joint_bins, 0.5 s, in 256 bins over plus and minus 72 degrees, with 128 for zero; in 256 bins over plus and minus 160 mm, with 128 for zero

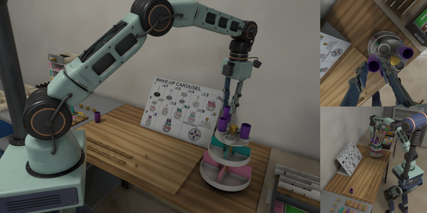R joints -9 44 7 58 -5 78 2, 639 135 301, 0 0 -100, 23 -97 0, 32. Torso joints 368. Base. Camera 159 -562 639, 25 88 -40, 97 -26 5

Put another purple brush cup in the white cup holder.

133 133 127 118 128 132 122 0 128 128 128 128
